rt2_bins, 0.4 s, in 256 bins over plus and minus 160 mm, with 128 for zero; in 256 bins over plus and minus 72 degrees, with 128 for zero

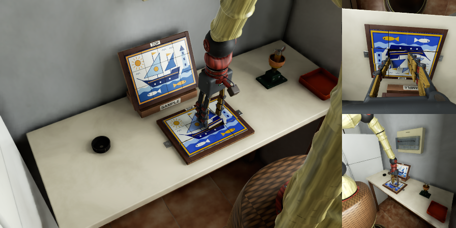R 494 -22 875, 0 0 -100, -17 99 0, 55. Camera -139 424 1663, 63 -30 -72, -43 -90 0

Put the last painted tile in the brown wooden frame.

0 128 122 126 129 128 121 160
